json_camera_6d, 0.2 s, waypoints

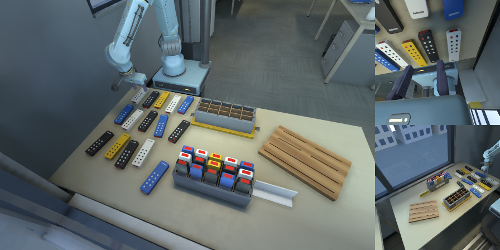R -259 -190 847, 12 49 86, -93 -24 27, 50. Base. Camera 624, -5 -66 -75
{"arm": {"position": [-0.259, -0.190, 0.847], "rotation": [-0.339, 0.837, -0.430, -0.932, -0.239, 0.271], "gripper": 0.050}, "base": [0.000, 0.000, 0.000]}

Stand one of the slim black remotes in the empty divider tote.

{"arm": {"position": [-0.256, -0.174, 0.863], "rotation": [-0.339, 0.836, -0.430, -0.932, -0.239, 0.271], "gripper": 0.050}, "base": [0.000, 0.000, 0.000]}
